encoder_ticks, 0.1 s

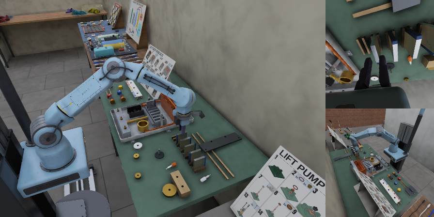R joints -9 55 -46 76 18 78 118, 656 -153 97, -1 0 -100, -1 -100 0, 18. Torso joints 456. Base. Camera 284 -844 772, 30 77 -57, 92 -38 -3
1943,2678,1524,2909,2252,2935,3390,18,456,0,0,2048

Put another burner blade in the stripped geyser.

1945,2688,1534,2924,2278,2902,3385,18,456,0,0,2048
